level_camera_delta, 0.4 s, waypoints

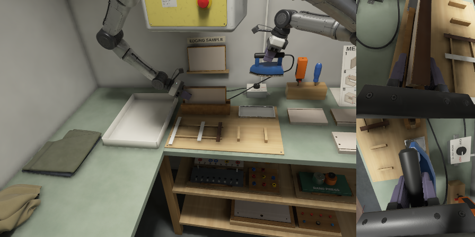R 349 473 1066, -34 94 7, 22 0 98, 25. L -24 670 1149, 85 50 -19, -22 0 -98, 34. Base. Camera 778, -7 58 81, 99 13 0

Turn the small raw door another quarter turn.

R501498500500500500475 L501500500500500500468 B500500500
